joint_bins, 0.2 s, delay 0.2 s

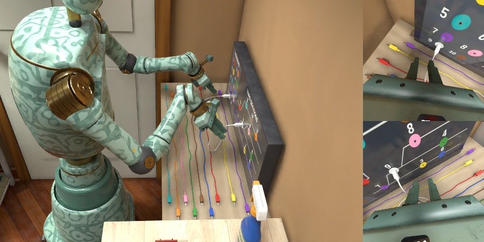R joints 40 7 -48 99 28 -121 -74, 560 -99 128, 67 -26 -70, -38 -92 -2, 24. L joints 31 21 -26 98 34 -95 -112, 590 248 80, 62 13 -78, 22 -98 1, 24. Torso joints 328. Base. Camera 257 -1037 1026, 11 74 -66, 99 -12 4

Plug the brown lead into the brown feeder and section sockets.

116 119 149 125 116 108 151 62 129 113 139 120 114 95 161 62 128 128 128 128
